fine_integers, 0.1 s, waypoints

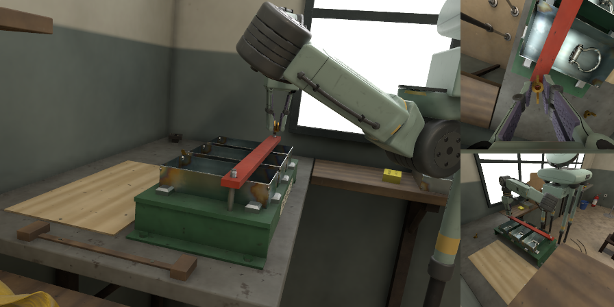R 544 -200 158, 0 0 -100, 92 38 0, 19. Base. Camera 405 762 289, 25 -94 -23, -96 -28 9
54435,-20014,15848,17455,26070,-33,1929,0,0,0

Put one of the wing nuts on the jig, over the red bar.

54438,-20026,15030,17383,26109,56,878,2,-43,-7
